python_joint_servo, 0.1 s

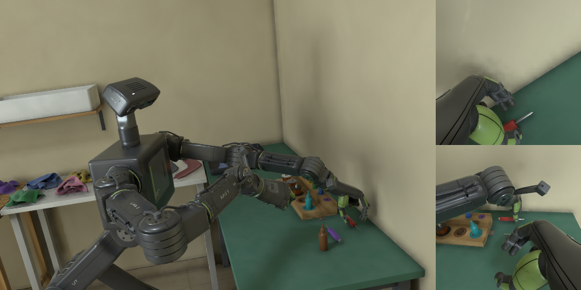R joints 91 51 -87 118 69 -45 84, 482 -48 150, -7 63 -77, 99 10 0, 35, tips 15 22 124, 24 72 126, 6 71 125, -10 40 66, -22 39 60. L joints 79 -3 -72 35 36 -62 61, 730 24 39, 13 -7 -99, -96 -25 -10, 35, tips 15 -20 125, 24 -70 125, 6 -70 126, -10 -40 66, -21 -39 59. Torso joints 277. Base. Camera 521 -1097 663, -18 94 -29, 98 15 -12
right.servo_j([1.585, 0.889, -1.527, 2.052, 1.197, -0.783, 1.460])
right.gripper.move(0.035)
right.move_thumb(0.015, 0.022, 0.124)
right.move_index(0.024, 0.072, 0.126)
right.move_middle(0.006, 0.071, 0.125)
right.move_ring(-0.010, 0.040, 0.066)
right.move_little(-0.022, 0.039, 0.060)
left.servo_j([1.380, -0.052, -1.259, 0.614, 0.621, -1.078, 1.060])
left.gripper.move(0.035)
left.move_thumb(0.015, -0.020, 0.125)
left.move_index(0.024, -0.070, 0.125)
left.move_middle(0.006, -0.070, 0.126)
left.move_ring(-0.010, -0.040, 0.066)
left.move_little(-0.021, -0.039, 0.059)
torso.move(0.277)
base.move(0.000, 0.000, 0.000)

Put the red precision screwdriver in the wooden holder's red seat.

right.servo_j([1.587, 0.890, -1.526, 2.052, 1.201, -0.784, 1.458])
right.move_middle(0.006, 0.072, 0.125)
right.move_little(-0.021, 0.039, 0.059)
left.servo_j([1.366, 0.096, -1.238, 0.800, 0.712, -1.083, 1.077])
left.gripper.move(0.032)
left.move_thumb(0.015, -0.023, 0.124)
left.move_little(-0.022, -0.039, 0.059)
